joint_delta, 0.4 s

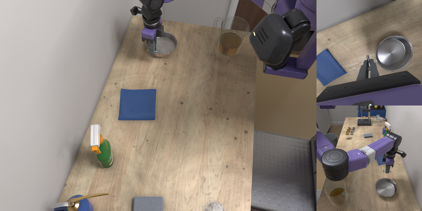R joints 58 86 -93 101 85 -88 50, 815 -100 91, 0 0 -100, -12 -99 0, 8. Torso joints 481. Camera 608 677 950, 12 -50 -86, -98 -22 -1

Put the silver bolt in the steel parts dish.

R579494491465494509388496
